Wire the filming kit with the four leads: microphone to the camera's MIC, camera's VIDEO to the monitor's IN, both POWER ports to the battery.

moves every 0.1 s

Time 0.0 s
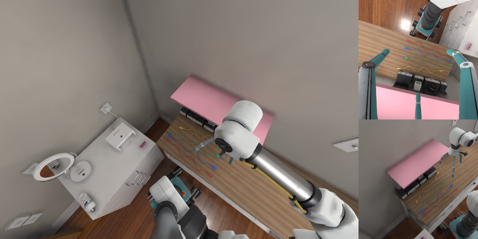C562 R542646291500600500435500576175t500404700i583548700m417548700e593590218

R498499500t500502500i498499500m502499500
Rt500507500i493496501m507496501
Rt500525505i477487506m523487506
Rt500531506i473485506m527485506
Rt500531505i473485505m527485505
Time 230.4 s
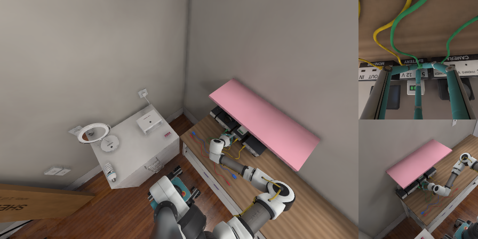C562 R609740338568558545479457588012t500491698i514510699m490506700e611662240

R500498501
hold
hold
Rt500485500i504502500m494503500
Rt500488499i505503500
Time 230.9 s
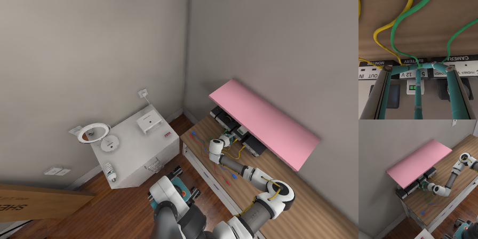C562 R609740338568558545479457588014t500489698i514510698m489506700e611662240

Rt500488498i507505500
Rt500495500i504503501
Rt500500502i499499501
Rt500502503i497497501
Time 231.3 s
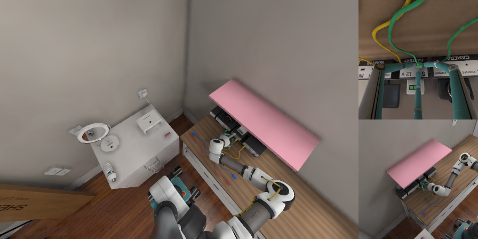C562 R609740338569557545479457588031t500477698i520514699m485509700e611662240

Rt500503501i498497500
Ri499498500
Rt500501500
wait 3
R495500497498496499500
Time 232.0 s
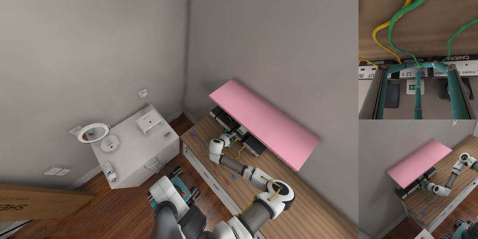C562 R609740338569557545478457588026t500480699i517511699m485509700e610662240

R492502494497493498500
R490504492496490497500
R491504493496490497500
R493503496
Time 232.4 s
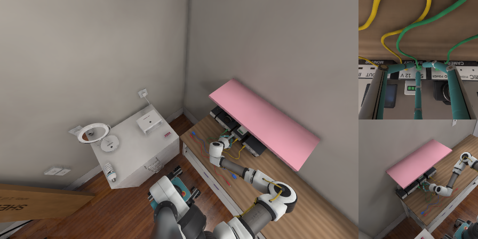C562 R606742336565557549469462587026t500480699i517511699m485509700e612661238

R496501498499496499500
hold
hold
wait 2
Rt500505500i495497500m504498499
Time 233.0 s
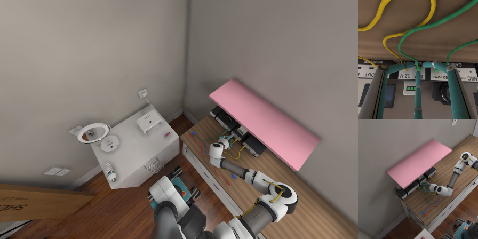C562 R606742336565557550466462586026t500480699i517511699m485509700e612661238

R499499500
Rt500505500i495497500m503498500
Ri498498500
hold
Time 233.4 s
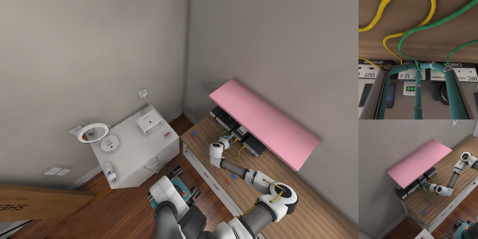C562 R606742336565557550466462586015t500486699i512507699m488507699e612661237

hold
hold
hold
hold
R499499501
R500498501
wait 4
Rt500505500i494496499
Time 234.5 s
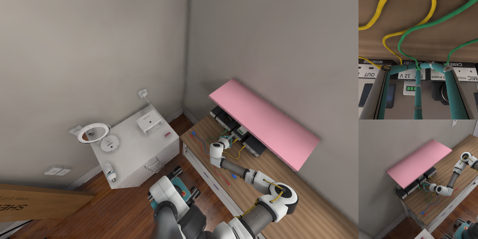C562 R606742336565557550466462586014t500486699i512507699m488506700e612661237

hold
Rt500506500i494497499
Rt500507499i493497498
Rt500507499i492496498
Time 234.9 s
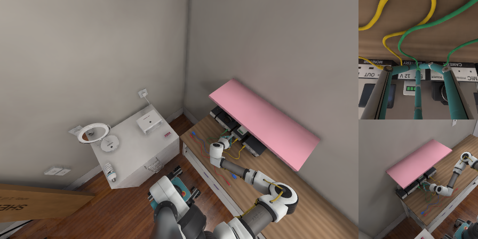C562 R606742336564557550466462586009t500491700i509506699m488506700e612661237

Rt500509497i492495497
Rt500510496i492493496
Rt500511496
Rt500510496i493490496
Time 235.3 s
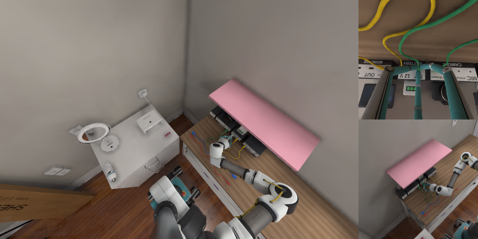C562 R606742336564558551466462586008t500494699i508507699m488506700e612661237

hold
hold
R502498502502502501500
R504498502504503502500
R506498503506504502500
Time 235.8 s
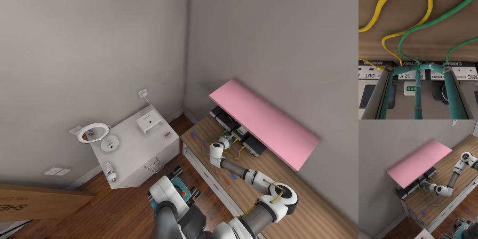C562 R606742336564558551468460586008t500494699i509507699m488506700e613661237

R507498503507504502500
R507497504t500502500i494494498
Rt500505499e501500498
R505497503502502500500t500506499i492496498
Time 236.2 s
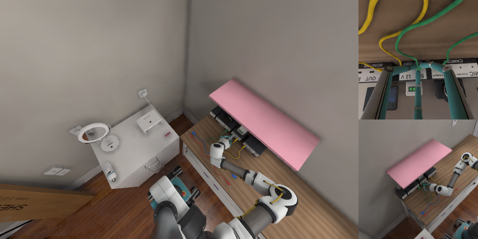C562 R607742337564557552472455585010t500492700i511504700m488506700e613663236

Rt500508498i490498497
Ri489499497
Ri488500497
R505496504502501500500t500508498i482498494
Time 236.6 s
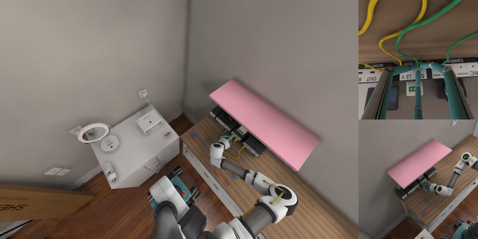C562 R607742337564557551473454585009t500493700i511506700m488506700e613663236

R506495505505502503500i481497494
R507494506507502504500
hold
hold
